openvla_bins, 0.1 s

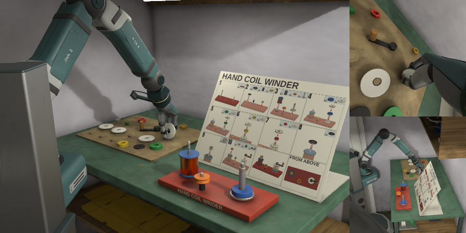R -29 69 1410, -5 98 17, 58 -11 81, 0, tips 16 40 123, 23 54 125, 6 54 124. Base. Camera 495, -4 -96 -29

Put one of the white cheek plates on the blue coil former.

128 128 128 128 128 128 0 128 125 129 128 130 129 128 130 129 128 128 128
